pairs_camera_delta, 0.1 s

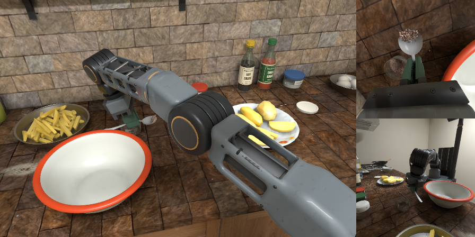R -135 9 775, 33 77 55, 6 57 -82, 5. Camera 526, -1 -82 -57

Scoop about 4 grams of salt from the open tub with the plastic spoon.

position x=+7 y=+7 z=-2 rotation rx=+0.2 ry=+2.9 rz=-4.3 grip=-5
